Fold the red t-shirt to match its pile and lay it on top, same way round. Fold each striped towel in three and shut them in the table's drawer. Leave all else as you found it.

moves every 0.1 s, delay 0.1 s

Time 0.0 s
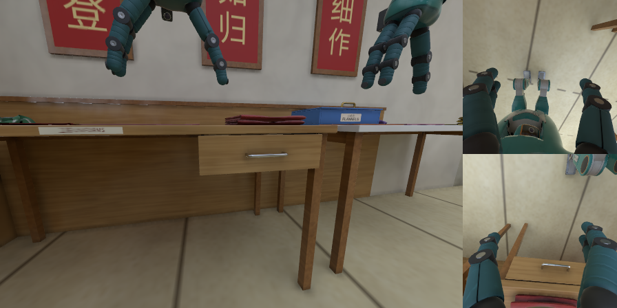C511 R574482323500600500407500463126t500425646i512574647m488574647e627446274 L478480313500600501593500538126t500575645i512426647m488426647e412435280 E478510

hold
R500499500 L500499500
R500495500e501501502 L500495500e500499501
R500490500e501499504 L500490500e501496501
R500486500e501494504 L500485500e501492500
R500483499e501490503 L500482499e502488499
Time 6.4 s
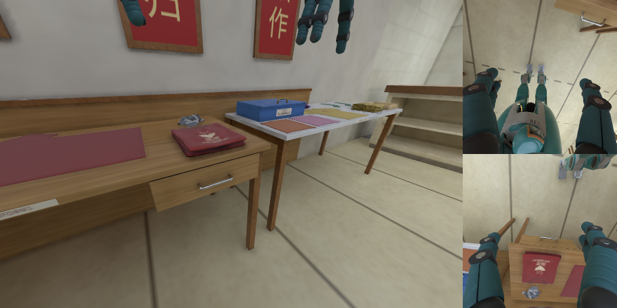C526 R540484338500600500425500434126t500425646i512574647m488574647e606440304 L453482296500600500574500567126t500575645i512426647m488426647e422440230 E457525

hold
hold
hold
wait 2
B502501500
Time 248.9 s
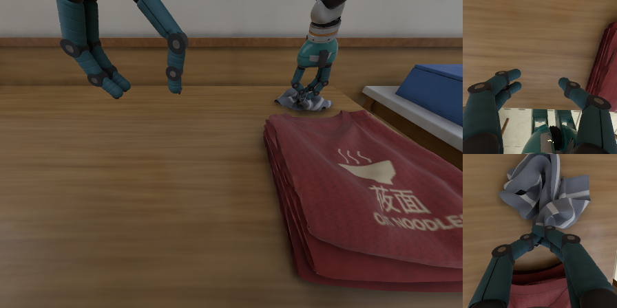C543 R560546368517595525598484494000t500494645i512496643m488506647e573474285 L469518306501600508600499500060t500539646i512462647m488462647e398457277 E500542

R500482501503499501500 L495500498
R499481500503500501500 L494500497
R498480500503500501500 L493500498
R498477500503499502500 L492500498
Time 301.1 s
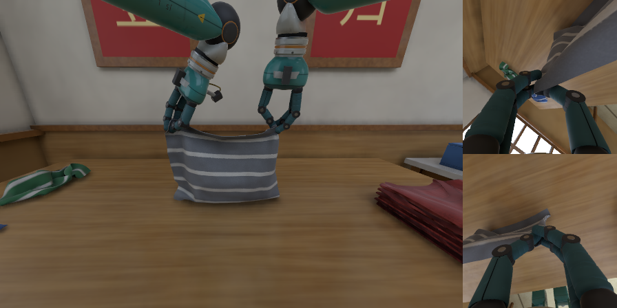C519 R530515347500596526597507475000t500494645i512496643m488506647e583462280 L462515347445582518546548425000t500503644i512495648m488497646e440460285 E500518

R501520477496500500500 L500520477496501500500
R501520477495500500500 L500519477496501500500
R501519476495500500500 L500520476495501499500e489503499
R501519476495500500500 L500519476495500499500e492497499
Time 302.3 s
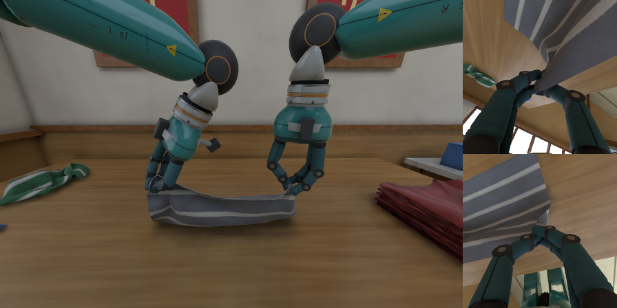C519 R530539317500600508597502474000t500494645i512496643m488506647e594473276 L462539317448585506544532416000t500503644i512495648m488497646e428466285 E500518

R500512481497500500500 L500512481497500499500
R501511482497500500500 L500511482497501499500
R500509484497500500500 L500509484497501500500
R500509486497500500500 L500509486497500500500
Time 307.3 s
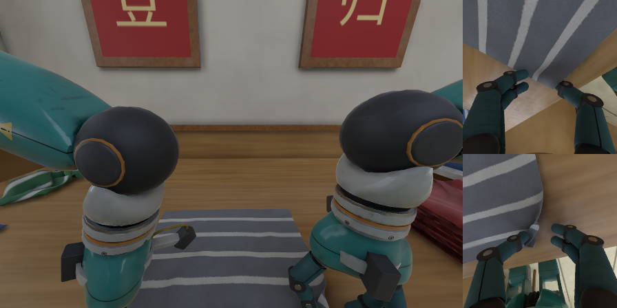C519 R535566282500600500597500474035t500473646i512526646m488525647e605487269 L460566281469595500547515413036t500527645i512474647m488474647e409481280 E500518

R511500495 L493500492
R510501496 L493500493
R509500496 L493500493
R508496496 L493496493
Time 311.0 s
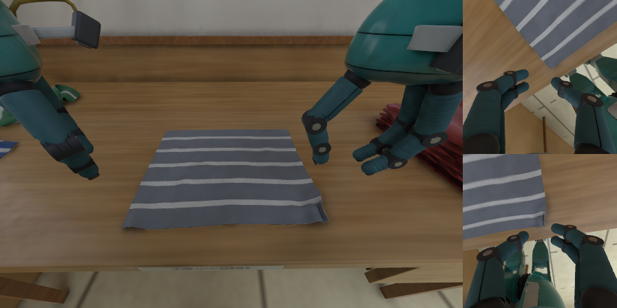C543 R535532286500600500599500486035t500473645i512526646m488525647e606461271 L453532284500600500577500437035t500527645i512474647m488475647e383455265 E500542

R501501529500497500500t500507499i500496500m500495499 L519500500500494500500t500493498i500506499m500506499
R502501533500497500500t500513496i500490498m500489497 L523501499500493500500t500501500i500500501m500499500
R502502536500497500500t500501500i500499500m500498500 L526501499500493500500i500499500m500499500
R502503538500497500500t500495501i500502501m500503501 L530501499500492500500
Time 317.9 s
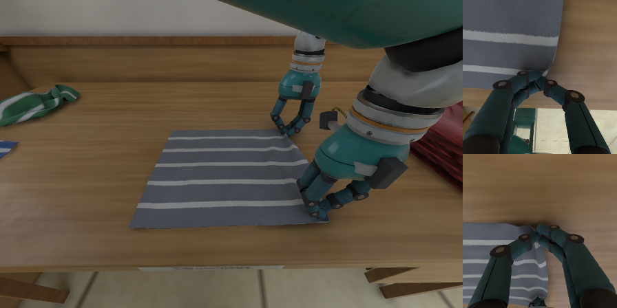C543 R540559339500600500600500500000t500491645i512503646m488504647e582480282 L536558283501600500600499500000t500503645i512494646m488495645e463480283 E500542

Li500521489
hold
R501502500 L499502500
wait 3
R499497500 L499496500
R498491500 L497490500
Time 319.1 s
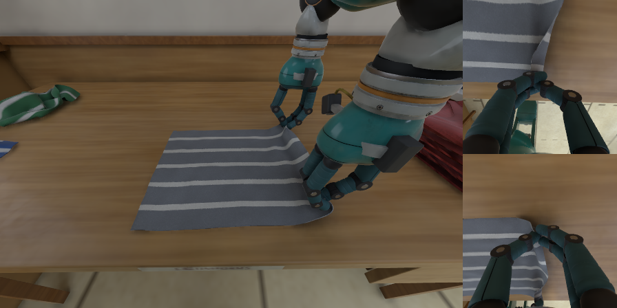C543 R539552339500600500600500500000t500491645i512502646m488504647e583477282 L534551283501600500600499501000t500496642i512503642m488496645e461476284 E500542

R499494500 L499493499
R500498500
L500500500
hold
hold
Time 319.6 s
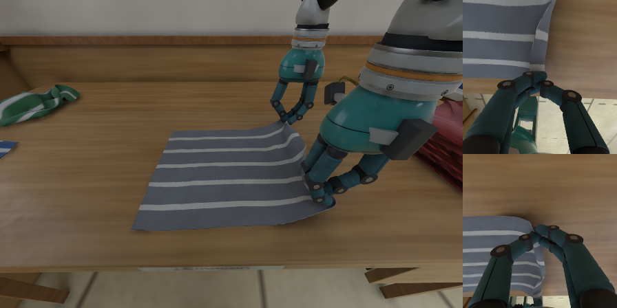C543 R538549339500600500600500501000t500491645i512502646m488504647e583475282 L534548283500600500600500501000t500496642i512503642m488496645e461474285 E500542

hold
hold
R500502499
hold
R500501500
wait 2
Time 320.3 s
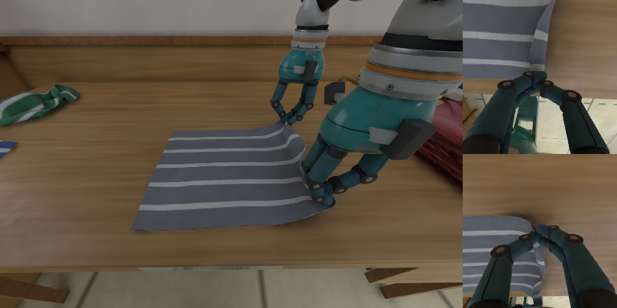C543 R538550339500600500600500501000t500491645i512502646m488504647e583475282 L534548283500600500600500501000t500496642i512503642m488496645e461474285 E500542

hold
hold
R496497500 L497496500
R493493500 L493492499
R489489500 L490490500501501500500
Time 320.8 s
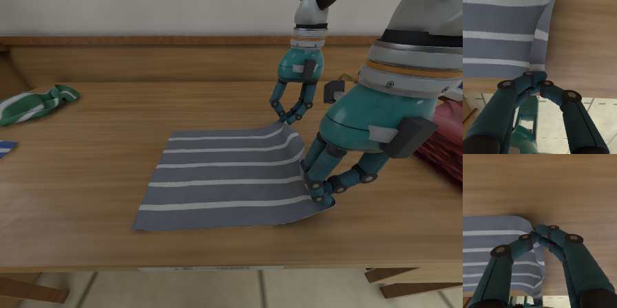C543 R537549339500600500600500501000t500491645i512502646m488504647e582475282 L533547283500600500600500501000t500496642i512503642m488496645e460474285 E500542

R487489499 L488490499
R485488499500501500500 L485489499
R483489500 L483489499
R480490500 L480490500
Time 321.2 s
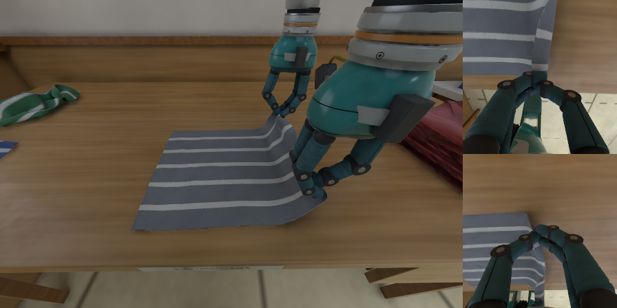C543 R531544339500600500600500500000t500491645i512502646m488504647e579472284 L527543282500600500600500500000t500496642i512503642m488496644e455470287 E500542

R477491500 L477492500
R475492499 L475494500
R473495499 L474496500
R472499500 L473501500
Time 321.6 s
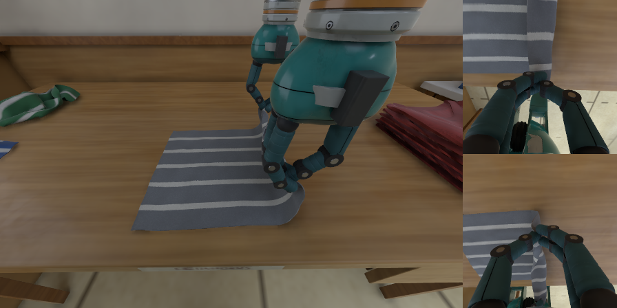C543 R521540339500600500600500500000t500491645i512502646m488504647e572471285 L517539282500600501600500500000t500496642i512503642m488496644e445467288 E500542

R472504499 L473505500
R473508499 L474509500
R474510500 L475511500
R476513500 L477514499
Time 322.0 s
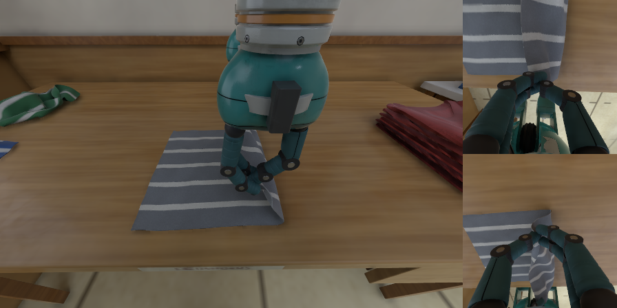C543 R509542339500600500600500500000t500491645i512502646m488504647e562472287 L506542282500600500600500500000t500496642i512503642m488496644e434468288 E500542

R479515500 L480515500
R482517500 L483516500
R485517500 L486516500
R488516500 L489516500
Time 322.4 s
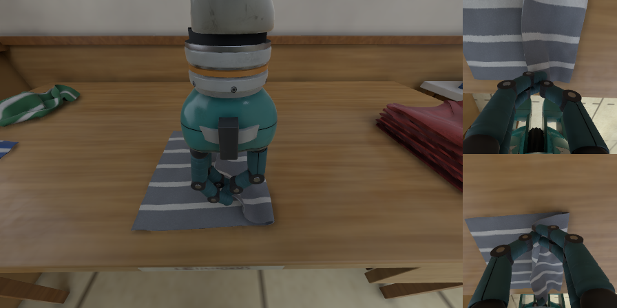C543 R501549339500600500600500500000t500491645i512502646m488504647e551476286 L498548282500600500600500500000t500496642i512503642m488496644e426471287 E500542

R490515500501500501500 L491515500
R493513499 L493512500
R495510500 L495510500
R497506500 L497506500
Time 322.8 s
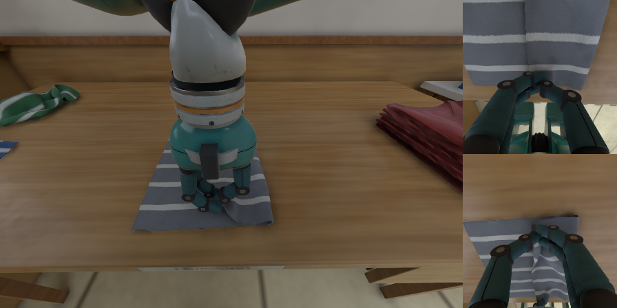C543 R497555339499600500600501500000t500491645i512502646m488504647e545479285 L494554282500600500600500500000t500496642i512503642m488496644e423474286 E500542

R499502500 L499502500
hold
hold
hold
R504493501
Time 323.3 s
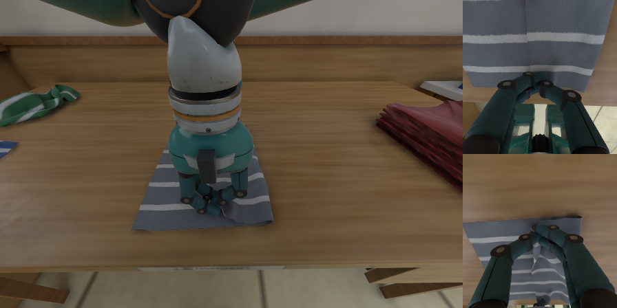C543 R496556339499600501600501500000t500491645i512502646m488504647e544480284 L493555282500600500600500500000t500496642i512503642m488496644e422475286 E500542

R509485501499500499500
R512481501
R512483500
R515485500
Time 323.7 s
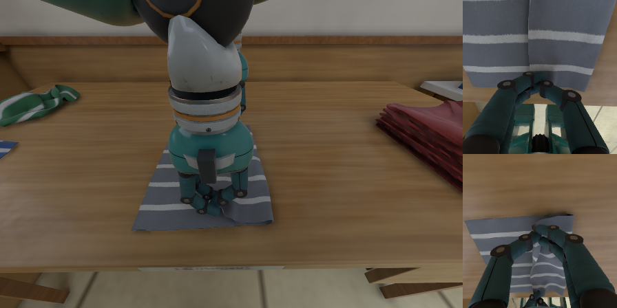C543 R500550339500600500600500500000t500491645i512502646m488504647e548477285 L493555282500600500600500500000t500496642i512503642m488496644e422475286 E500542

R518486501
R521488501
R521490500
R514495500
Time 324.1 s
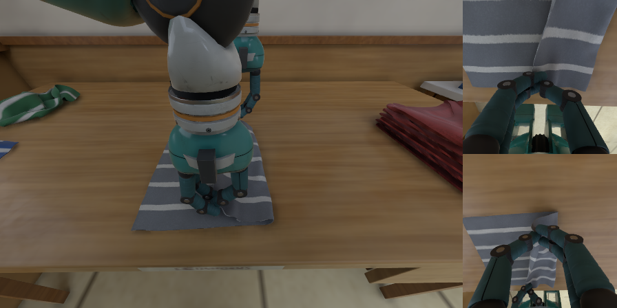C543 R508544340500600500600500500000t500491645i512502646m488504647e557473287 L493555282500600500600500500000t500496642i512503642m488496644e422475286 E500542

R505501500
R495509500
R489516500
R488518500
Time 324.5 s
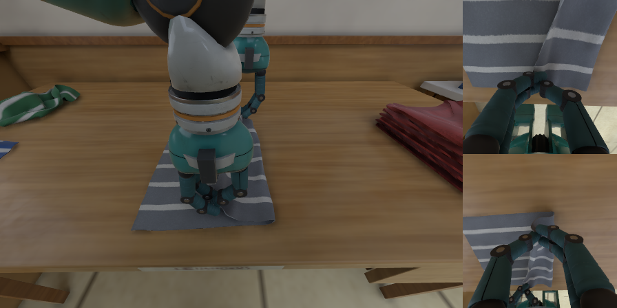C543 R509546339500600500600500500000t500491645i512502646m488504647e560473287 L493555282500600500600500500000t500496642i512503642m488496644e422475286 E500542

R490517500
R493515500
R495513500
R497510500
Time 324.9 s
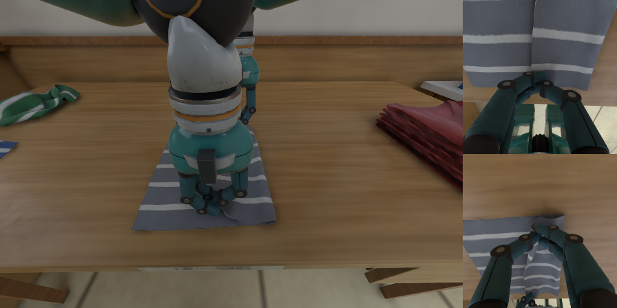C543 R505553339500600499600500500000t500491645i512502646m488504647e554478286 L493555282500600500600500500000t500496642i512503642m488496644e422475286 E500542

R497509500
R499506500
hold
hold
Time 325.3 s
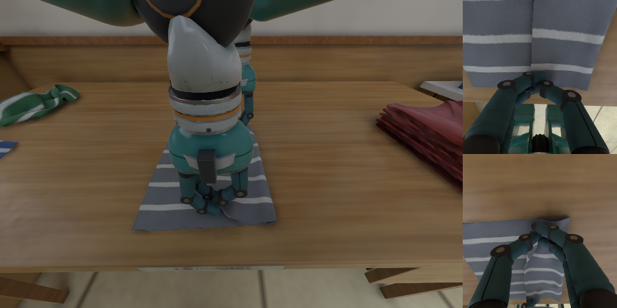C543 R504556339500600500600500500000t500492645i512502646m488504647e551480285 L493555282500600500600500500000t500496642i512503642m488496644e422475286 E500542

hold
Rt500523487i500485491m500482490 Lt500486490i500509495m500513493
R499500500500499500500t500509494i500499497m500496496 Lt500502498i500496500m500501498
Rt500492499i500514500m500512499 L499500500t500520503i500483503m500487501
R498500500t500485501i500520501m500517500 Lt500526504i500477504m500482502
R498500500t500482502i500521502m500519501 L499500500t500529505i500477505m500478503
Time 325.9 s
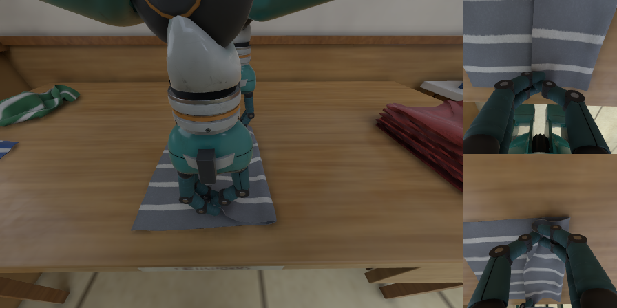C543 R504556339500600500600500501001t500490643i512508645m488508645e551480285 L493555282500600500600500500000t500500640i512500641m488493644e422475286 E500542

R497500500t500489501i500512501m500512501 L499500500t500527505i500479505m500484502
R497500500t500496500i500504500m500504500 L498500500t500509501m500495500
R495500500 L497500500t500500501m500501500
R492500500t500503500i500498500m500498500 L497500500t500496500
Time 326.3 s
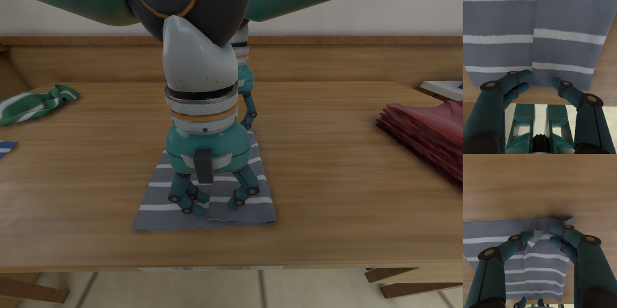C543 R503556339500600500600500501030t500476645i512523646m488523646e550480285 L493555282500600500600500500033t500527645i512479646m488475646e422475286 E500542

R489501500t500507498i500494499m500495499 L496500500500499500500
R486501499t500512497i500491498m500491498 L495500500
R485500499t500498501i500501501m500501501 L495500500
R485500500t500495502i500504501 L494500500
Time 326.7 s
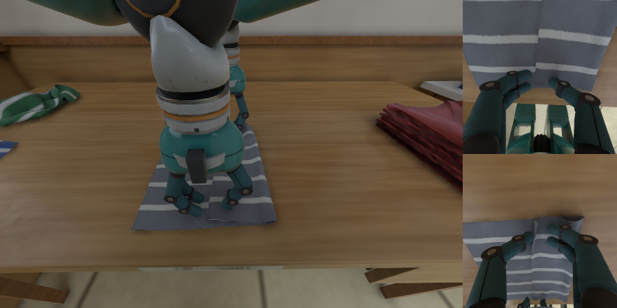C543 R498556339500600499600500501016t500484643i512517645m488517645e545480284 L491555282500600500600500501028t500523645i512478646m488478646e420475285 E500542

R487500500m500505501 L494499499
R489499500 L493498500
R492497500m500501500 L492496500
R495491499 L491490500
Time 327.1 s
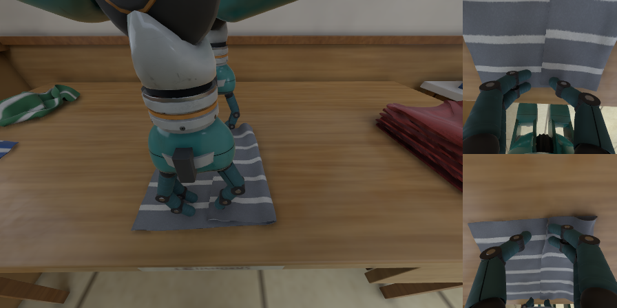C543 R492556339500600500600500501027t500477646i512522647m488521646e538480283 L488555282500600500600500501028t500523645i512478646m488478646e417474285 E500542

R497484497 L490484501
R499479496 L487481502
R501480494 L482482503
R508483490 L472484507
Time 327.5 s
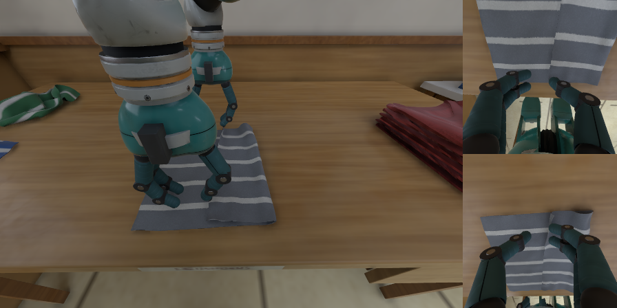C543 R491549338500600500600500501028t500477646i512522647m488522647e539477284 L483548283500600500600500501028t500523645i512478646m488478646e412470284 E500542

R515484486 L462486511e465481484
R521485482 L457487515
R521487479 L458488517
R518492476 L466492518
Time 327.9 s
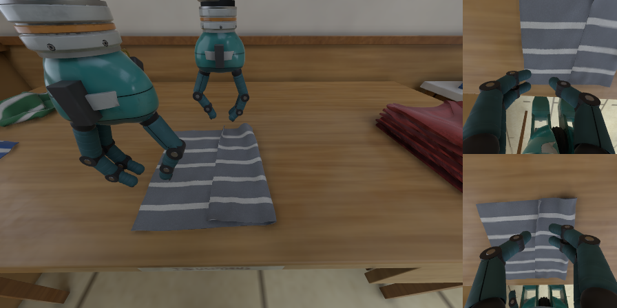C543 R497542332500600501600500501028t500477646i512522647m488522647e553472286 L467542288500600500600500501028t500523645i512478646m488478646e398462277 E500542

R513494475 L476495521
R507497473 L488498524500500500500
R502499471 L496500525
R500500466 L500502528
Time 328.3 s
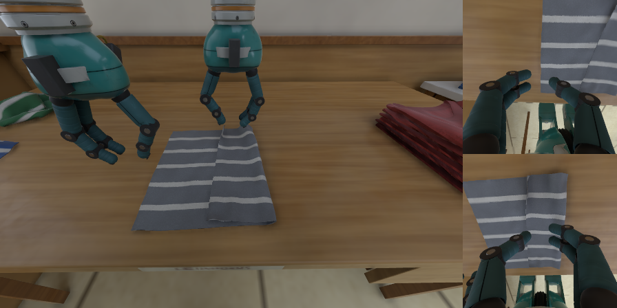C543 R502540320500600500600500501028t500477646i512522647m488522647e566470286 L458540298500600500600500501028t500523645i512478646m488478646e390460272 E500542

R499500462 L500502531
R499500460 L500502533
R498500459 L499502534
R498500461 L500502533
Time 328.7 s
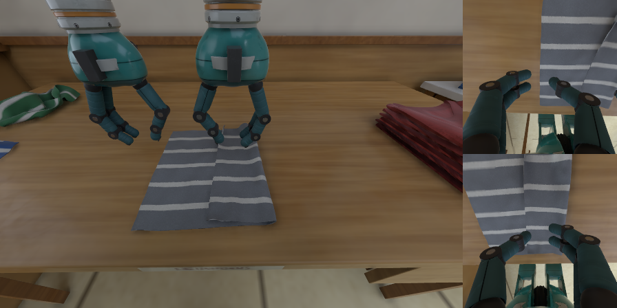C543 R501540304500600500600500501028t500477646i512522647m488522647e571469286 L458541311500600500600500501028t500523645i512478646m488478646e395462275 E500542

R497501463 L500502532e515502509
R496501468 L500503529e514501508
R495500473 L500503526
R494500479 L500503521
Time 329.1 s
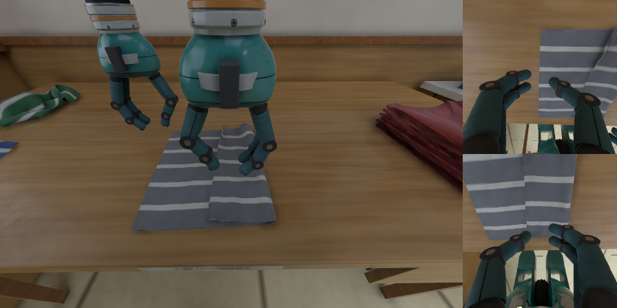C543 R499540289500600500600500501028t500477646i512522647m488522647e572470285 L458542324500600500600500501028t500523645i512478646m488478646e401463279 E500542

R493500486 L500502517
R489501491 L500503514
R485503493 L501504511
R481504494 L501504510
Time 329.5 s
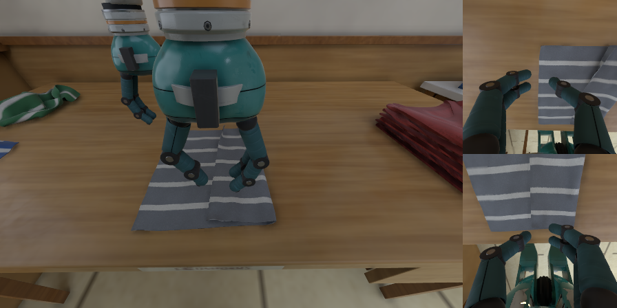C543 R494540283500600500600500501028t500477646i512522647m488522647e569471286 L458543331500600500600500501028t500523645i512478646m488478646e405465281 E500542

R477505495 L502504510
R473506495 L502504509
R469508495 L502505508
R467508496 L503505506
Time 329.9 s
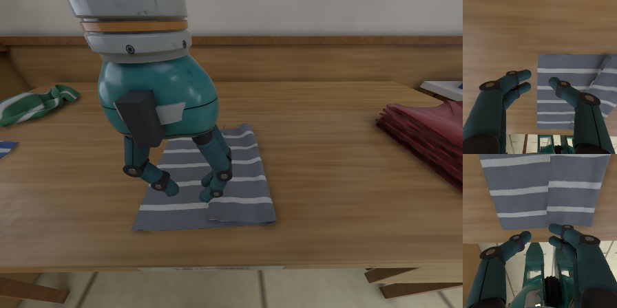C543 R484543281500600500600500501028t500477646i512522647m488522647e558473287 L459545335500600500600500501028t500523645i512478646m488478646e409467283 E500542

R465509497 L504505505
R464509498 L503505504
R466508498 L503505502
R478505499 L501503501
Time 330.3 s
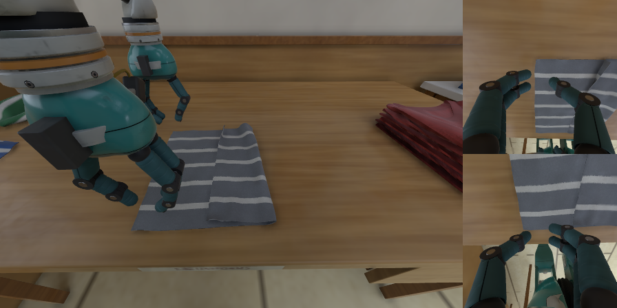C543 R469547280500600499600500501028t500477646i512522647m488522647e543476285 L460547337500600500600500501028t500523645i512478646m488478646e412469284 E500542

R493502500501500500500
R500500500 L501500500
hold
hold
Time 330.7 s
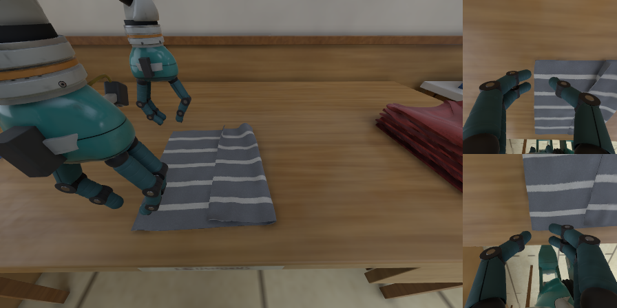C543 R465547280500600500600500501028t500477646i512522647m488522647e538477284 L461547337500600500600500501028t500523645i512478646m488478646e412469284 E500542

hold
hold
R500499501
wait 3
R499504500 L499504500
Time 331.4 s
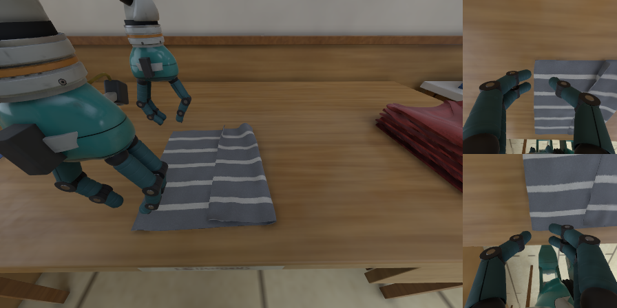C543 R465547280500600500600500501028t500477646i512522647m488522647e538476284 L461547337500600500600500501028t500523645i512478646m488478646e412469284 E500542

R498508501 L499508500
R497512502 L498512500
R497514503 L498514500
R497515503 L498515500
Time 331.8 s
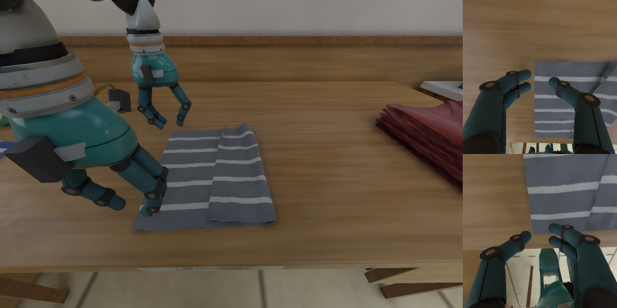C543 R464551281500600500600500501028t500477646i512522647m488522647e537478283 L460551337500600500600500501028t500523645i512478646m488478646e413471284 E500542

R497514503 L498514500
R497512503 L498512500
R497510502 L498510500
R499506501500501500500
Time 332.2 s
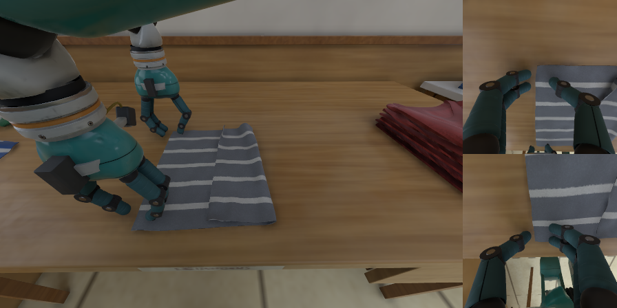C543 R463557282500600500600500501028t500477646i512522647m488522647e535481282 L459557337500600500600500500028t500523645i512478646m488478646e413474284 E500542

R500502500 L500502500
hold
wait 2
R500501500 L500501500
R500502500
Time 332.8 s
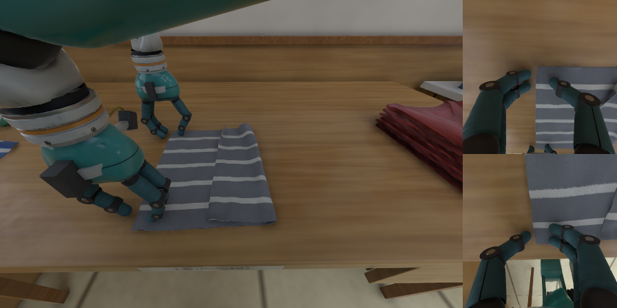C543 R463558282500600500600500500028t500477646i512522647m488522647e535482282 L459558337500600500600500501028t500523645i512478646m488478646e413475283 E500542

R500502500 L500502500
R500502500 L500503500
R500502500 L500503500
R500502500
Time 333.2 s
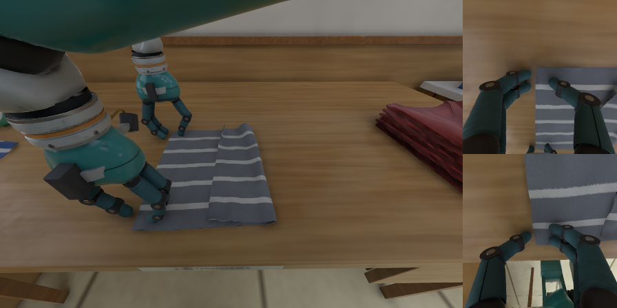C543 R463559282500600500600500500028t500477646i512522647m488522647e535483282 L459558338500600500600500500027t500523645i512478646m488478646e413475284 E500542

R499502501
R499502501
L499503500
R500502501 Lt500501501
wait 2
Rt500505500i500495500m500495500 Lt500496500i500504500m500504500
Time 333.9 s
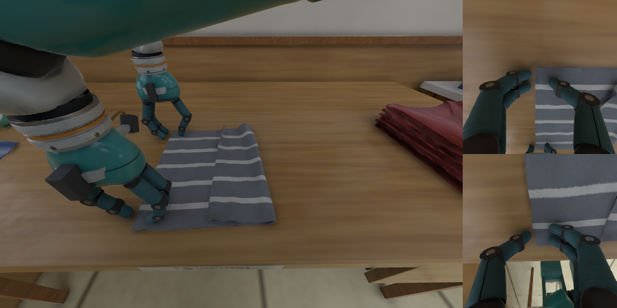C543 R463559282501600500600499500028t500477646i512522647m488522646e534483281 L459558338500600500600500500027t500522645i512478646m488478646e413475284 E500542

hold
Rt500505500 L499502500t500495500m500504500
Rt500505500i500495500m500496500 Lt500496500i500504500m500504500
R500501500t500505500i500495500m500496500 Lt500496500i500504500m500504500
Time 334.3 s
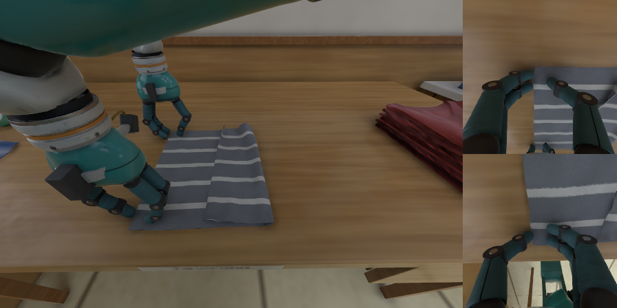C543 R463559282500600500600500500019t500481646i512518646m488518646e534483281 L459558338501600500600499500020t500519645i512482646m488482646e413475284 E500542

Rt500505500m500496500 Lt500496500i500504500m500504500
Rt500505500i500495500m500496500 Lt500496500i500504500m500504500
R500502501t500505500i500495500m500496500 Lt500496500i500504500m500504500
Rt500506500i500495500m500496500 Li500504500m500505500
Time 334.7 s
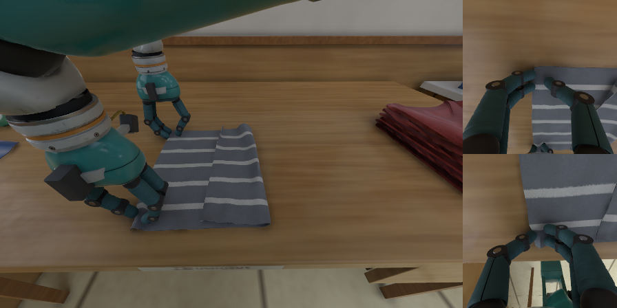C543 R463559282500600500600500500009t500487646i512513647m488513646e535483281 L459558338500600500600500500011t500514645i512486646m488486646e413475284 E500542

Rt500505500i500495500m500496500 Lt500496500i500504500m500505500
Rt500506500i500495500m500496501 Li500504500m500505500
Rt500505500i500495500m500496501 L499503500t500497501i500504500m500505500
Rt500506500i500495500m500495500 Lt500497501i500504500m500505500
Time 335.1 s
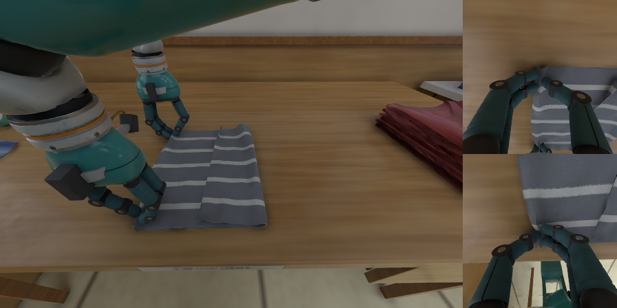C543 R463559282500600500600500500000t500492646i512509647m488509647e534483281 L459558338500600500600500501003t500511645i512491646m488491647e413475284 E500542

Rt500502499i500494499m500494499 Lt500496501i500504501m500505500
R500502500i500493499m500493499 Lt500498500i500505500m500506499
Ri500497499m500495499 Lt500501500i500506500m500507499
Rt500514494i500491496m500491496 L499503499t500498499i500505499m500505499
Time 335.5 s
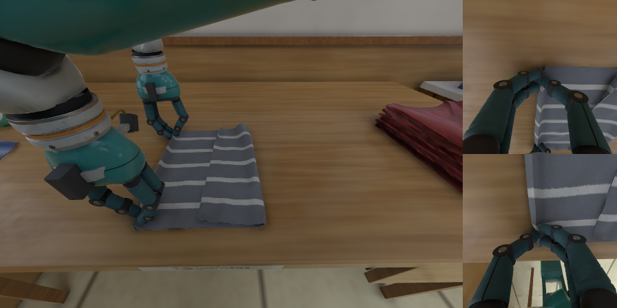C543 R463559283500600500600500500000t500491647i512507648m488507648e534483282 L459558338500600500600500500000t500509646i512493648m488493648e414475284 E500542

Rt500525487i500484491m500485491 Lt500488495i500509496m500510496
Rt500531481i500478488m500479488 L500502500t500478489i500515491m500517491
R500501500 Lt500471483i500521487m500522487
Lm500522487
R500502499t500527483 Li500521488
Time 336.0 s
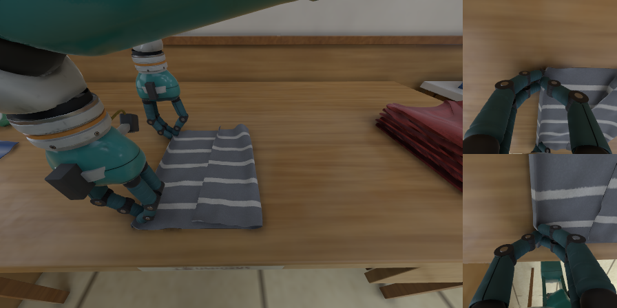C543 R463559283500600500600500500000t500495645i512505646m488506646e534483281 L459558338500600500600500500000t500508645i512495647m488495647e413475284 E500542

R500502499
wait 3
R502497499 L501497500
R504491499 L503491500
R505484499499499500500 L505484502
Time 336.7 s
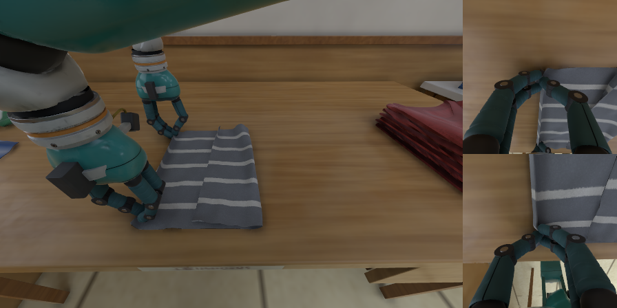C543 R464558283500600500600500500000t500496645i512505646m488506646e535483282 L460557337500600500600500500000t500507645i512495647m488497646e413475284 E500542

R505481499 L505481502500501499500
R505484499 L505482501
R504487499 L503486501500500500500
R502493498 L502492501
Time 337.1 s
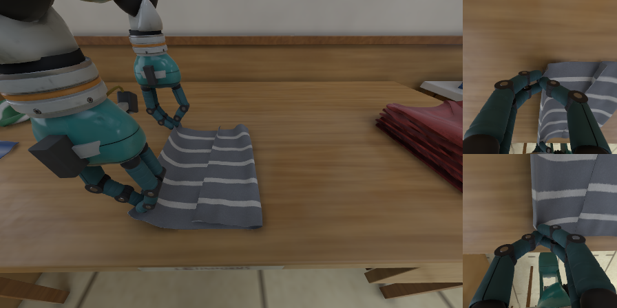C543 R466551283500600500600500500000t500496645i512505646m488506646e538478283 L462550337501600500600499499000t500507645i512495647m488497646e413471284 E500542

R501498499
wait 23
Lm500518490
hold
hold
hold
hold
hold
hold
hold
hold
hold
hold
hold
hold
hold
hold
hold
